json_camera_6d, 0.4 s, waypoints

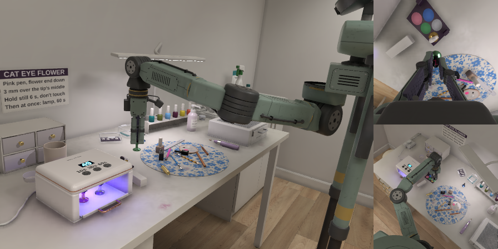R -173 47 1032, -7 96 28, -20 -29 93, 11. Base. Camera 458, 9 -96 -28
{"arm": {"position": [-0.173, 0.047, 1.032], "rotation": [-0.976, -0.012, -0.215, -0.203, -0.292, 0.935], "gripper": 0.011}, "base": [0.000, 0.000, 0.000]}

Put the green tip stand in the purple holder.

{"arm": {"position": [-0.222, 0.068, 0.999], "rotation": [-0.976, -0.019, -0.217, -0.202, -0.289, 0.936], "gripper": 0.009}, "base": [0.000, 0.000, 0.000]}
